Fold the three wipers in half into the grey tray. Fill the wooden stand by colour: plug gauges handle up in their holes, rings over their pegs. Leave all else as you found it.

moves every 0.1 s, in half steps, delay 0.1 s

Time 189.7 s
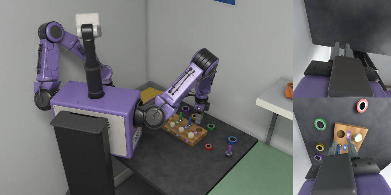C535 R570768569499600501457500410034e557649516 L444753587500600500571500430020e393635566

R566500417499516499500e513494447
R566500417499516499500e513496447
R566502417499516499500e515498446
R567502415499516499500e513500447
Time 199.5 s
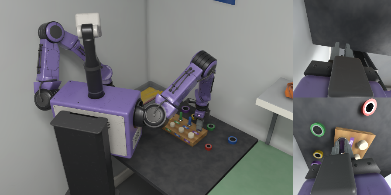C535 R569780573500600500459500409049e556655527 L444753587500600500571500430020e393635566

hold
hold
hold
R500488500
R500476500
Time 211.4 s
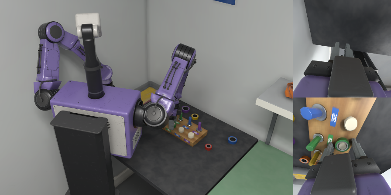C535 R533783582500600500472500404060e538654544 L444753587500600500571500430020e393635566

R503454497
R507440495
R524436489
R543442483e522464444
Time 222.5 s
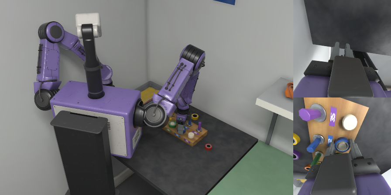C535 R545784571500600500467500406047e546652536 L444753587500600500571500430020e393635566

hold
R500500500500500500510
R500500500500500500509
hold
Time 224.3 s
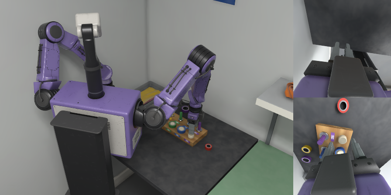C535 R561772556499600500458500409056e553644515 L444753587500600500571500430020e393635566

R577516437500512500500e531514458
R571526446499512499500e533522470
R563534458499510499500e532528483
R550534470
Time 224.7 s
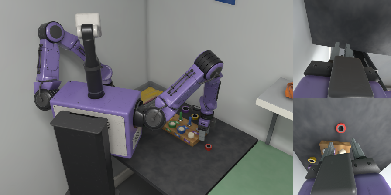C535 R573776547499600500452500412056e559648508 L444753586500600500571500430020e393634566

R536528479499504499500
R519516488
hold
hold
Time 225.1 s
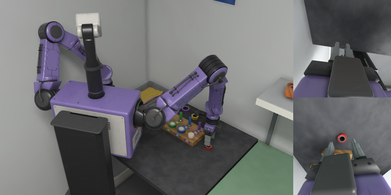C535 R578780544500600500451499413056e562651508 L444753587500600500571500430020e393635566

hold
hold
hold
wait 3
R500508500
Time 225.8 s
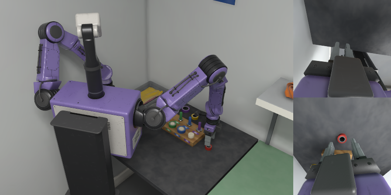C535 R578780544500600499451499413056e562651508 L444753587500600500571500430020e393635566

R500516500
R500528500501500499500
R500536500
R499542501
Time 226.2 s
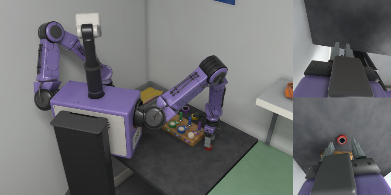C535 R578784544500600500451500413056e563653510 L444753587500600500571500430020e393635566

R499544501
R500538500501500501500
R500530500
hold
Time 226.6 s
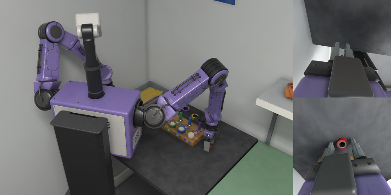C535 R578790544500600500451500413056e565658513 L444753587500600500571500430020e393635566

hold
hold
hold
R500500500500500500492
hold
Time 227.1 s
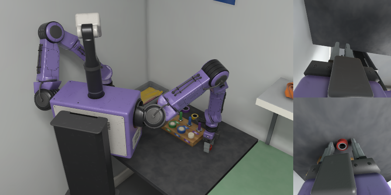C535 R578791544500600500451500413056e566659514 L444753587500600500571500430020e393635566

hold
R500500500500500500492
hold
R499500499500500500492
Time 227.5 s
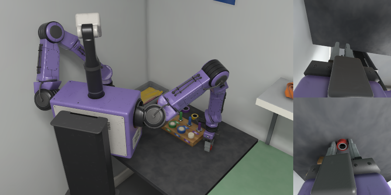C535 R578791544500600500451500413040e566659514 L444753587500600500571500430020e393635566

hold
R500500500500500500492
hold
R500500500500500500492
hold
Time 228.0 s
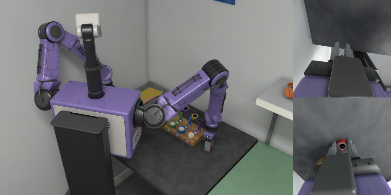C535 R578791544500600500451500413035e566659514 L444753587500600500571500430020e393635566

hold
R500488500
R500474500
R499454501499500499500e481466485
R493440502e475456480
R482432511499498499500e468450481
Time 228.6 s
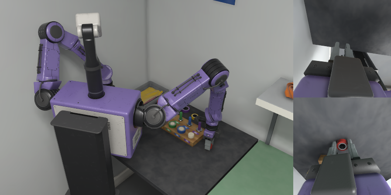C535 R578786544500600500451500413035e563654511 L444753587500600500571500430020e393635566

R467432518500496500500e465450484
R452442532500494500500e462456500
R438454541499492501500e461464516
R430470552499492501500e463478531
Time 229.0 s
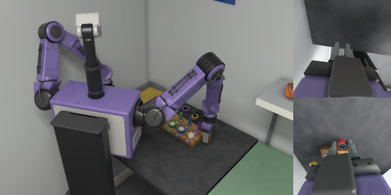C535 R572776547501600500453501412035e557646511 L444753586500600500571500430020e393634566

R426482560499490501500e468488541
R426492565500490500500
R426498568500490500500
R426500568501490501500
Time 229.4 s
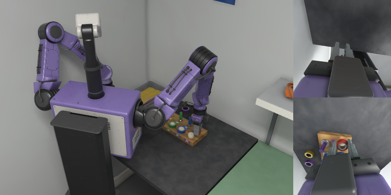C535 R560773557501600499458500409035e551644519 L444753587500600500571500430020e393635566

R425500570501490501500
R425500570501490501500e467506554
R426498571501490501500e463506555
R428498569501490501500e464508554
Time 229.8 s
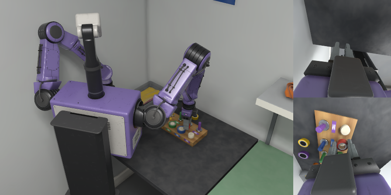C535 R548773569501600499463500407035e546646528 L444753587500600500571500430020e393635566

R428498569501490501500e465512550
R426500568500490500500e467514548
R426500568500490500500e465518547
R425500570500490500500e464518545
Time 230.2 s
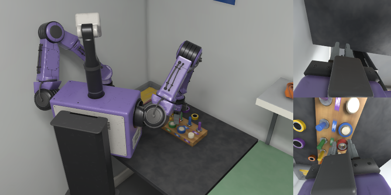C535 R535773581501600499468500405035e540648537 L444753587500600500571500430020e393634566

R426500568501490501500e463520543
R426500568501490501500
R428498569501490501500
R428498569501490501500
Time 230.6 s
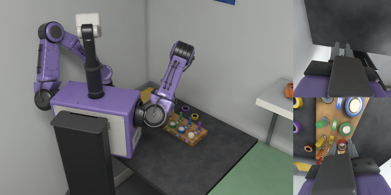C535 R523773592500600499474499403035e533651544 L444753587500600500571500430020e393635566

R426500568501490501500
R426500568500490500500e456530541
R428502567501490499500e452532540
R436508561501490499500e456534539
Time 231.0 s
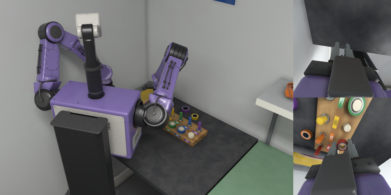C535 R511773604500600499480499402035e526657551 L444753587500600500571500430020e393635566

R447516549e465536533
R462522535501496501500e476532526
R475522524e482526519
R486516512
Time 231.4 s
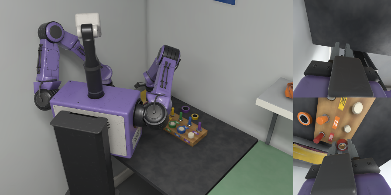C535 R502775612501600499483500401035e521662556 L444753587500600500571500430020e393634566

hold
hold
hold
hold
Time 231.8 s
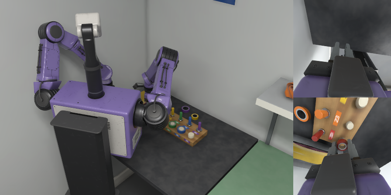C535 R501777613500600500484500401035e521663556 L444753587500600500571500430020e393634566

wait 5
R503500500
R503506500
R504510501
R503512500
R501512501
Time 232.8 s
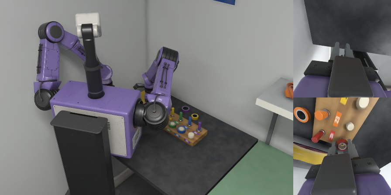C535 R501778613500600500484500401035e521664557 L444753587500600500571500430020e393634566

R500514500
R499514499
R499514499
R501514499
